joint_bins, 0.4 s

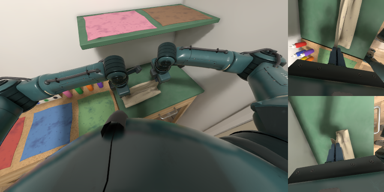R joints 75 46 -81 120 57 -90 -27, 462 -173 932, 39 -6 -92, -91 -17 -37, 2. L joints 74 19 -82 113 55 -98 8, 426 16 927, 37 1 -93, -92 -16 -36, 2. Torso joints 390. Base. Head -13 54. Camera 100 -16 1308, 57 -13 -81, -22 -97 0

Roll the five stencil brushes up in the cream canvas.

131 128 131 132 131 123 131 7 131 127 130 131 130 123 130 7 128 128 128 128 128 128
